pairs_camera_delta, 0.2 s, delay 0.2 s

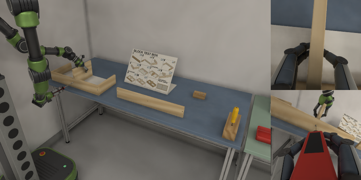R -599 1 1704, 51 -41 76, 75 -22 -63, 35, tips 0 -27 145, 12 25 146, -12 25 146. L -446 -167 1910, 23 54 81, 87 27 -42, 8, tips 0 12 144, 12 -13 146, -12 -13 146. Base. Camera 905, -1 -86 -50

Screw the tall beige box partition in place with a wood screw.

R: position x=+2 y=-3 z=+5 rotation rx=-0.1 ry=-0.1 rz=+0.1 grip=-15 thumb thumb_x=+0 thumb_y=+39 thumb_z=-18 index index_x=+0 index_y=-33 index_z=-14 middle middle_x=+0 middle_y=-35 middle_z=-17 | L: position x=-1 y=+3 z=+1 rotation rx=+0.6 ry=+0.3 rz=-0.2 grip=-8 thumb thumb_x=+0 thumb_y=-35 thumb_z=-25 index index_x=+0 index_y=+30 index_z=-17 middle middle_x=+0 middle_y=+31 middle_z=-17 | base forward=+0 left=+0 turn_left=+0.0
